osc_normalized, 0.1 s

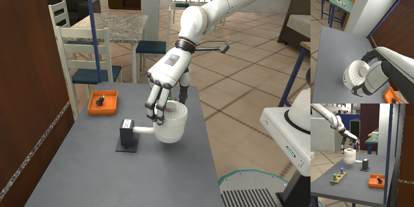R 594 9 159, 0 1 -100, 73 68 0, 107, tips 21 3 177, 34 131 178, 9 131 178, -15 61 79, -31 60 72. Base. Camera 700 584 563, -8 -83 -55, -100 8 3

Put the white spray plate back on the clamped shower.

[0.000, 0.000, 0.000, 0.000, 0.000, 0.000, -0.34, 0.000, 0.000, 0.000, 0.000, 0.000, 0.000, 0.000, 0.000, 0.000, 0.000, 0.000, 0.000, 0.000, 0.000, 0.000, 0.000, 0.000, 0.000]
